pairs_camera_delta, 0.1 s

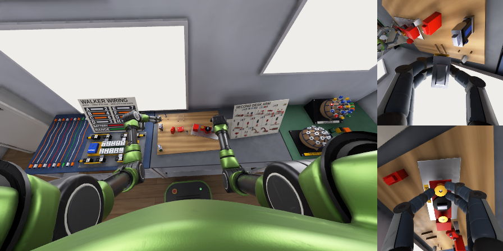R 201 25 1008, -1 49 87, -22 85 -48, 19, tips 0 -19 146, 12 17 147, -12 17 147. L -240 -46 972, 71 4 71, -70 -12 71, 13, tips 0 15 145, 12 -15 146, -12 -15 146. Base. Camera 1703, 0 -49 -87

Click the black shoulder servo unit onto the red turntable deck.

R: position x=+0 y=+0 z=+1 rotation rx=-0.1 ry=+11.4 rz=+20.3 grip=-19 thumb thumb_x=+0 thumb_y=+13 thumb_z=-4 index index_x=+0 index_y=-8 index_z=-3 middle middle_x=+0 middle_y=-11 middle_z=-3 | L: position x=+0 y=+0 z=+0 grip=-12 thumb thumb_x=+0 thumb_y=-30 thumb_z=-17 index index_x=+0 index_y=+27 index_z=-14 middle middle_x=+0 middle_y=+26 middle_z=-14 | base forward=+0 left=+0 turn_left=+0.0
